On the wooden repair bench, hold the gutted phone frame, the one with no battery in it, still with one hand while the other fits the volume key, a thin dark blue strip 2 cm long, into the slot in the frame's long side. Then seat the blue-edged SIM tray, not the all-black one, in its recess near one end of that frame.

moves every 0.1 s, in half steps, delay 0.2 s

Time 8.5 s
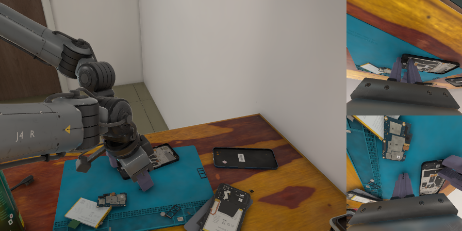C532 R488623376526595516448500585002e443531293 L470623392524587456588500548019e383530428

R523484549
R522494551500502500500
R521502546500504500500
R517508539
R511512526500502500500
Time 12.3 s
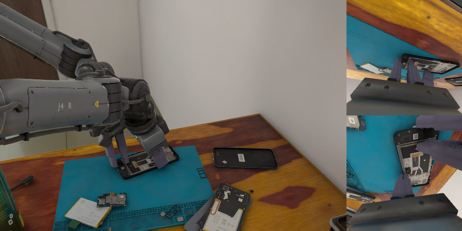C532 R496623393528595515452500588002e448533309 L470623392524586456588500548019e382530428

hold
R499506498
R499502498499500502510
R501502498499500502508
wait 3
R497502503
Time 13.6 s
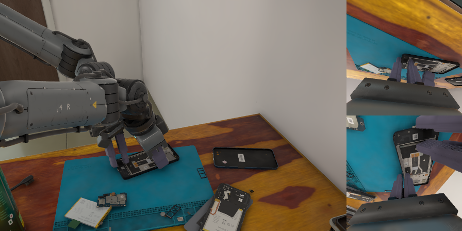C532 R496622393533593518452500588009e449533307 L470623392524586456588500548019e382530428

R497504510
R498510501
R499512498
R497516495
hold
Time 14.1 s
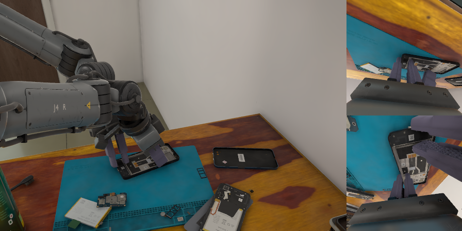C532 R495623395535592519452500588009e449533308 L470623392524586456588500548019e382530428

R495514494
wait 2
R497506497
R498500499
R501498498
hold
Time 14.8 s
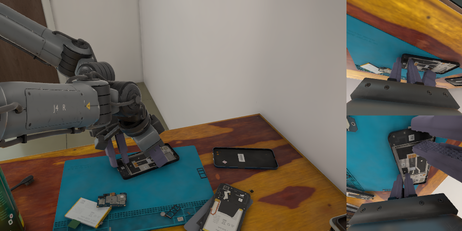C532 R495623395535592519452500588009e449533308 L470623392524586456588500548019e382530428

R501502498
R499506498
R497510497
R495516494
R496516493
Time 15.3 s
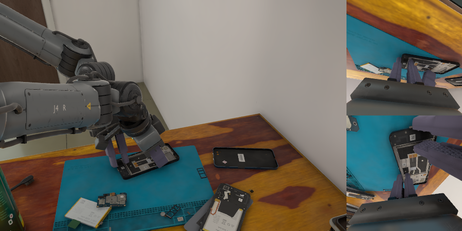C532 R495623394535592519452500588009e449533308 L470623392524586456588500548019e382530428

hold
hold
R497500497
R500484500497498503513
R510478501491490510500
R521480500485482514500
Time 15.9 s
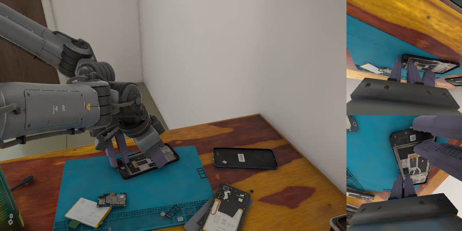C532 R495622394534592518452500588009e449533308 L470623392524586456588500548019e382530428

R534484498482478518500
R541488496483476522500
R549492496483476522500
R550498494483476520500
R550502494485478521500
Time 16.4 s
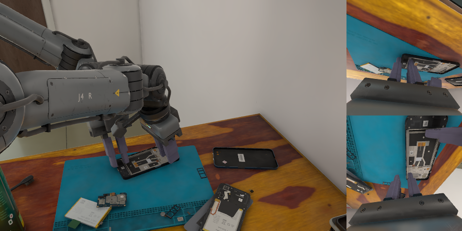C532 R504618394517598509436504577022e454532315 L470623392524586456588500548019e382530428

R544504494487472521500
R525500499492446514500
R508500500496420505500
R501502498500410500500
R502502499501412498500
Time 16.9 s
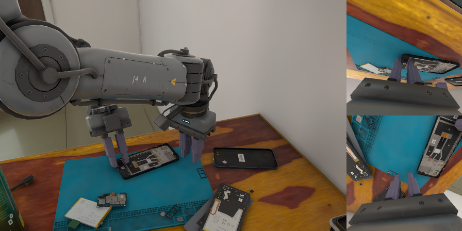C532 R514618393500600500412500547022e466529326 L470623392524586456588500548019e382530428

R513506498500432500500
R526512496499454502500
R524514497500468500500
R511514499500478500500
R501510498500488500500
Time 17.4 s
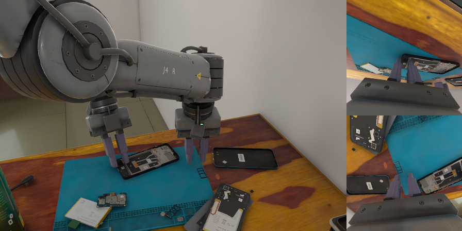C532 R518620392500600500401500483022e476524327 L470623392524586456588500548019e382530428

hold
R500500500
hold
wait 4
R499510502
R499520502
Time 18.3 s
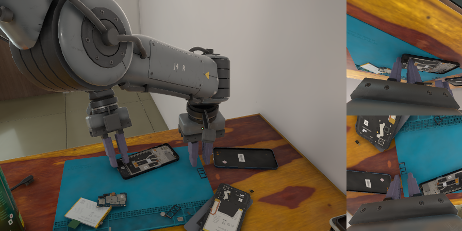C532 R519621392500600500403500476022e477524328 L470623392524586456588500548019e382530428

R500520500
R498516499500498500500
R500508500
R500502500
R500502500500500500490
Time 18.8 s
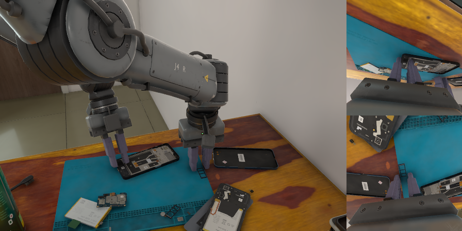C532 R519625392500600500403500475022e478523330 L470623392524586456588500548019e382530428

hold
hold
hold
hold
hold
hold
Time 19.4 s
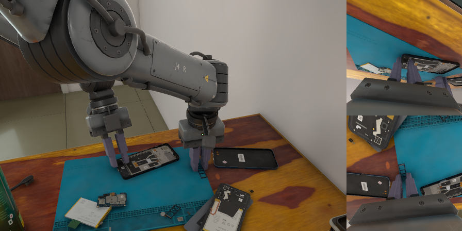C532 R519625392500600500403500475015e478523330 L470623392524586456588500548019e382530428

hold
R500494500
R498484499
R492478506500496500500
R482476511502490501500
R466478523502488501500
R451486531501486502500
R444492539501486502500
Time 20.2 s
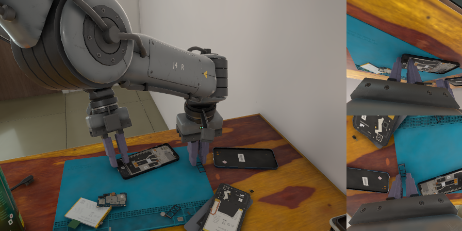C532 R516620394500600501405500470015e476524327 L470623392524586456588500548019e382530428

R444500539502486501500
R447506536502486501500
R456510528502486501500
R471514518502488501500
R484514512502490501500
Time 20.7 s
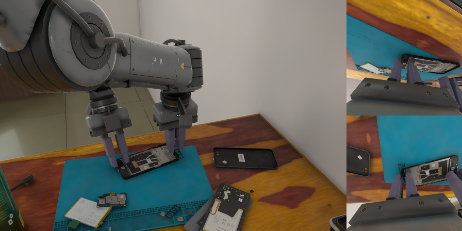C532 R501620404499600502409500457015e472525331 L470623392524586456588500548019e383530428

R494510506502494501500
R498508501
hold
hold
hold
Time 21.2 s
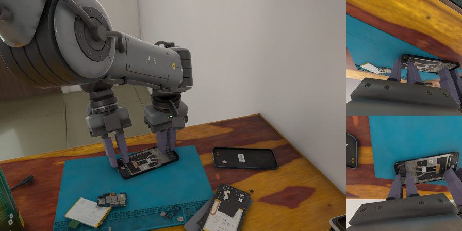C532 R498623406498600503412500452015e472525333 L470623392524586456588500548019e382530428

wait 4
R500506500
R501510498
R500508500
R498506499
hold
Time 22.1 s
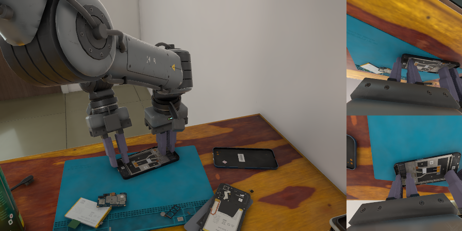C532 R498624406498600503412500452015e472525334 L470623392524586456588500548019e382530428

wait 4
R499502498
hold
hold
R499502498500500500503
hold
R499500498
R499494498
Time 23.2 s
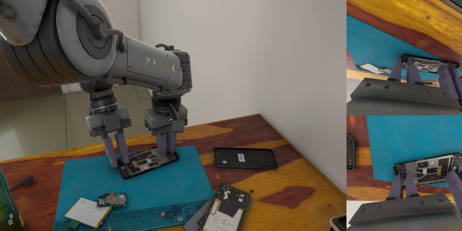C532 R498624406498600504412500452015e472525333 L470623392524586456588500548019e382530428

R501490498505500504483
R503490497514500508500
R505494491520500510500
R505498489522500511500
R505502491520500510500
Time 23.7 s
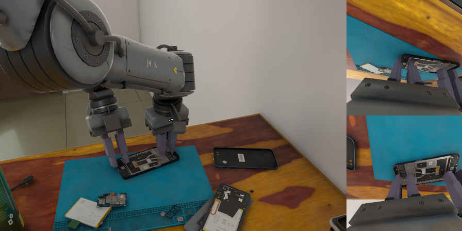C532 R498623405494599510412500452018e471526328 L470623392524586456588500548019e382530428

R504504495516500509500
R501508498511500505500
R499510498
R497510497
R497514495
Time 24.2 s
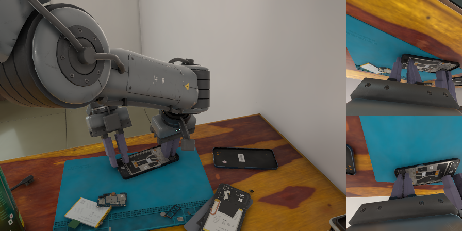C532 R499624403487596525412500452000e472527324 L470623392524586456588500548019e382530428

R495516494
hold
hold
L498500499500500500500
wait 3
L498500499500500500510
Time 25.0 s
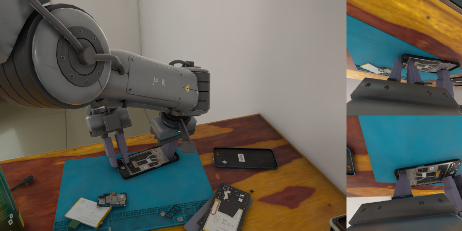C532 R499624403487596525412501452000e472527324 L470623392524586456588500548019e382530428

L498500499500500500506
hold
hold
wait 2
R495512494 L500498500
R497504497 L500494500
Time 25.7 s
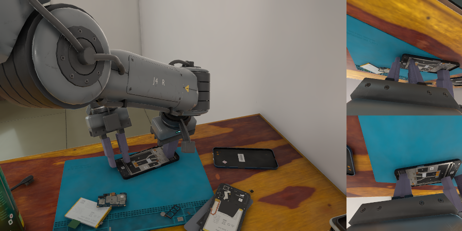C532 R499624403487596525412501452000e472527324 L470623392524586456588500548025e382530428

R498494499 L500486500500500500515
R499478498 L498476499
R499460498500500500540 L494464505
R498444493 L490450512
R493436488 L486446519
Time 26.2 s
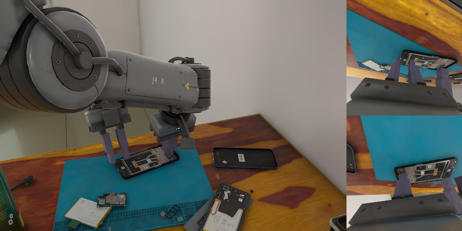C532 R499619403487596524412500452000e471528322 L470617392524586456588499548025e380529428

R494442479 L485452521
R494454477 L485460521
R493468481 L488472517
R495482490 L492486512e493496496
R497492495 L497494503
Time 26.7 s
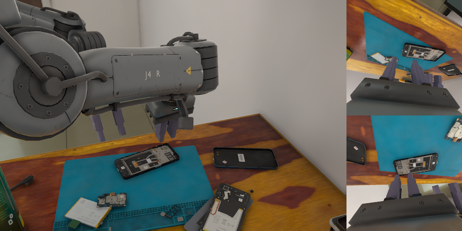C532 R498605398487596525412501452028e467529316 L466605397524587456588499548040e374527429

R501498498
hold
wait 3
R501500502
hold
hold
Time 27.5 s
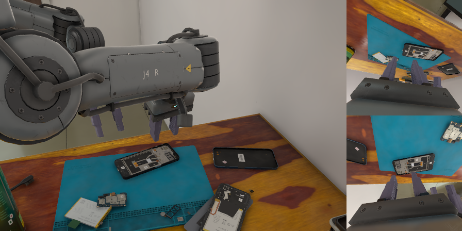C532 R497604397487596524412500452040e466529315 L466604398524586456588500548040e373527428

R500500500
hold
hold
hold
hold
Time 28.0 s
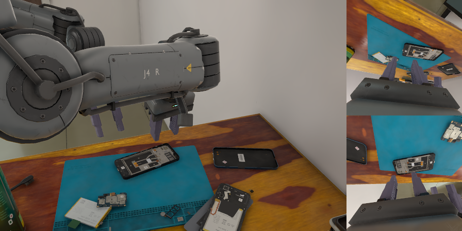C532 R497604398487596524412500452040e466529315 L466604398524586456588500548040e373527428

hold
hold
hold
hold
hold
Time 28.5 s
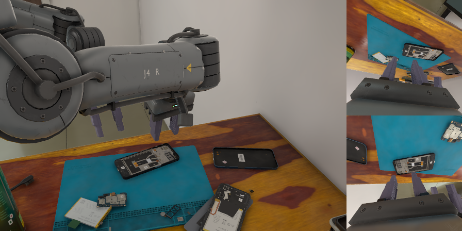C532 R497604398487596524412500452040e466529315 L466604398524586456588500548040e373527428

done
